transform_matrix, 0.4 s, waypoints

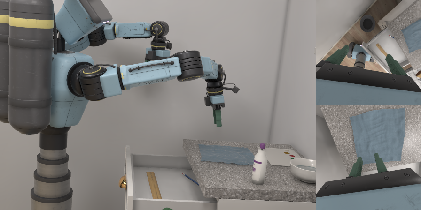R 578 -323 925, 14 -12 -98, -60 -80 1, 36. L 486 -20 1072, 0 0 -100, 0 -100 0, 110. Camera -844 -1512 1380, 66 72 -21, 75 -66 8
right matrix: 0.789 -0.598 0.142 0.578 -0.586 -0.801 -0.122 -0.323 0.187 0.013 -0.982 0.925; gripper: 0.036
left matrix: 1.000 0.000 0.001 0.486 0.000 -1.000 0.000 -0.020 0.001 0.000 -1.000 1.072; gripper: 0.110

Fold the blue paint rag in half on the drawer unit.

right matrix: 0.726 -0.668 0.164 0.615 -0.652 -0.744 -0.148 -0.318 0.221 0.001 -0.975 0.915
left matrix: 1.000 0.000 0.000 0.486 0.000 -1.000 0.000 -0.020 0.000 0.000 -1.000 1.072
